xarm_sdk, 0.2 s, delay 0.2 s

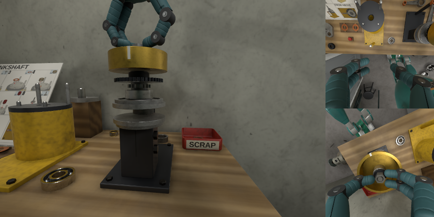R 458 12 239, 1 0 -100, 51 86 1, 18, tips 0 -18 129, 12 17 131, -12 17 130. L 417 251 312, 0 0 -100, -23 -97 -1, 46, tips 0 32 145, 12 -31 146, -12 -31 146. Base. Head -5 8. Camera 188 -8 171, 99 -9 -14, -9 -100 0
right.set_servo_cartesian([457.6, 11.6, 238.8, 179.5, 0.4, 149.5])
right.set_gripper_position(124)
right.move_thumb(0.0, -18.4, 129.3)
right.move_index(11.5, 17.1, 130.6)
right.move_middle(-11.5, 17.2, 130.3)
left.set_servo_cartesian([417.1, 250.6, 312.1, -179.7, -0.2, -13.3])
left.set_gripper_position(311)
left.move_thumb(0.0, 32.3, 145.0)
left.move_index(11.5, -31.0, 146.3)
left.move_middle(-11.5, -30.8, 146.0)
base.move(0.0, 0.0, 0.0)
head.move(-5.0, 7.9)

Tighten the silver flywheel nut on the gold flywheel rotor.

right.set_servo_cartesian([457.6, 11.6, 238.9, 179.5, 0.4, 146.8])
right.set_gripper_position(95)
right.move_thumb(0.0, -20.0, 129.4)
right.move_index(11.5, 11.0, 130.7)
right.move_middle(-11.5, 9.9, 130.4)
left.set_servo_cartesian([417.0, 250.4, 312.3, -179.7, -0.2, -13.3])
left.move_thumb(0.0, 32.5, 145.0)
left.move_index(11.5, -31.7, 146.3)
left.move_middle(-11.5, -30.9, 145.9)
